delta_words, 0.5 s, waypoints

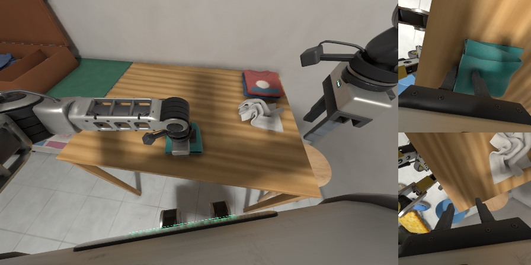R 259 244 189, 0 100 1, 40 -1 92, 50. L -54 423 228, -1 99 14, -6 -14 99, 37. Base. Head -8 55. Camera 443, 0 82 57, 100 0 0

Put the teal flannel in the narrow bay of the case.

R right 0 L left 1 down 3 away 10 tipnear 1 close 20 B500500500
